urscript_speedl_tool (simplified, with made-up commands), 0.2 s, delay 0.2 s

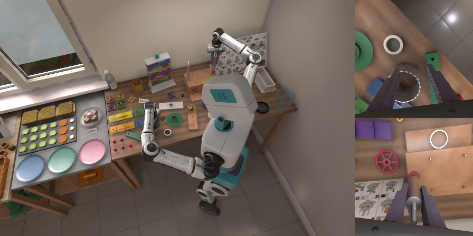R 226 1160 1255, 0 100 1, -100 0 -1, 26. L -218 1263 730, 0 100 0, -37 0 -93, 57. Base. Camera 1391, -5 84 54, 100 5 0

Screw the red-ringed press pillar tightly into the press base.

right: speedl(in_tool([0.000, 0.000, 0.000, 0.01, 0.00, 1.96]), a=5)
right: rq_move(218)
left: speedl(in_tool([0.000, 0.000, 0.000, 0.00, 0.00, 0.00]), a=5)
left: rq_move(142)
set_base([0.000, 0.000, 0.00])
